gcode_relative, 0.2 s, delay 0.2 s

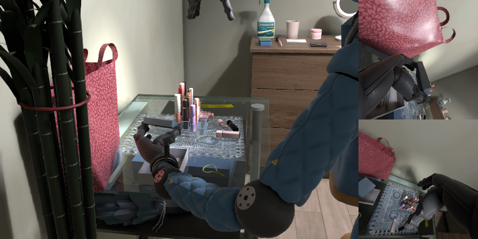R 539 -128 389, 0 0 -100, 100 0 0, 96, tips 17 -13 122, 29 106 124, 6 107 125, -18 107 121. L 574 85 127, 8 -97 22, -99 -6 12, 82, tips 16 -1 124, 28 -94 125, 6 -105 124, -18 -103 119. Camera 20 982 550, 46 -81 -36, -88 -48 -3

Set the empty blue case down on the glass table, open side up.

T2 G91 G1 X0.1 Y0.3 Z-1.2 A2.7 B0.0 C0.2 S66.4
